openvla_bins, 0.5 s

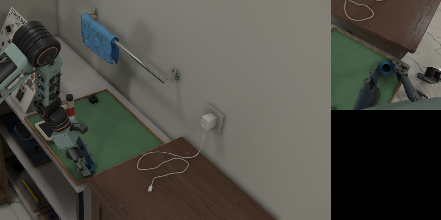R -277 195 1603, 36 78 51, -14 59 -80, 44. Base. Camera 1933, 9 -79 -61

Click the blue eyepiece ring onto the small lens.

129 96 107 128 125 126 63 128 128 128
